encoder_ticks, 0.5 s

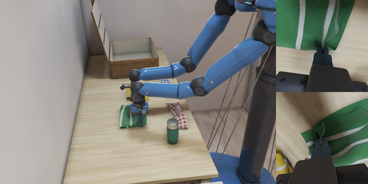R joints -7 27 66 0 -93 -155, 593 -156 30, 0 0 -100, 31 95 0, 3. L joints -24 36 52 0 -87 -66, 588 -9 30, -1 0 -100, -100 0 1, 3. Torso joints 716. Base. Camera 656 1140 926, -5 -86 -52, -99 9 -6
1974,2355,2798,2050,988,279,3,1778,2452,2634,2050,1054,1291,3,716,0,0,2048

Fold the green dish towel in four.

1975,2356,2797,2051,989,279,43,1778,2453,2633,2051,1054,1291,38,716,0,0,2048
